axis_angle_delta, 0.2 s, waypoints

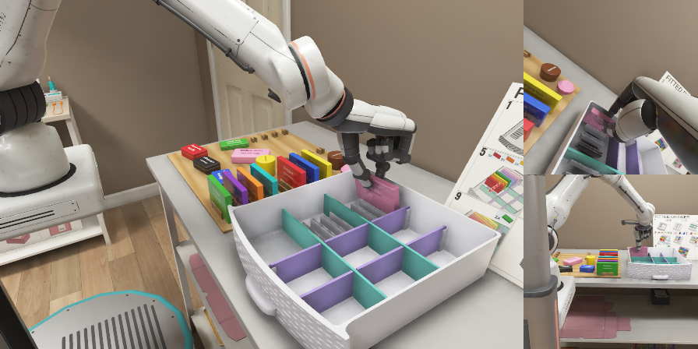R 670 -416 94, 22 -5 -98, 98 0 22, 0, tips 22 52 176, 23 82 178, 10 64 89, -15 61 79, -31 59 72. Base. Camera 214 -832 406, 40 80 -45, 88 -47 -5

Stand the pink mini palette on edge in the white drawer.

position: 0.0 -0.1 -0.4; rotation: 0.87 -0.49 0.00 1.1; thumb: 0.2 1.2 -0.4; index: 0.2 -1.1 -0.4; middle: 0.0 0.0 0.0; ring: 0.0 0.1 -0.1; little: 0.1 -0.1 0.1
